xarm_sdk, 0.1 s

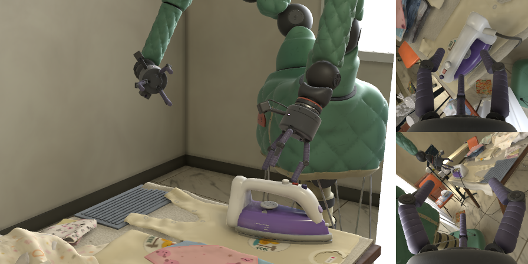R 499 -34 230, -9 99 -7, 100 9 2, 102. L 311 525 146, 52 31 -79, 37 -92 -12, 73. Camera 740 1792 585, -18 -95 -26, -98 19 1
right.set_servo_cartesian([499.0, -33.6, 229.7, 165.7, -85.8, 109.5])
right.set_gripper_position(850)
left.set_servo_cartesian([310.7, 524.9, 146.4, -171.3, -36.8, 16.6])
left.set_gripper_position(608)

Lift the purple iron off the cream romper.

right.set_servo_cartesian([499.1, -33.3, 229.7, 164.8, -85.8, 110.4])
left.set_servo_cartesian([331.2, 537.6, 115.5, -171.4, -36.8, 16.7])
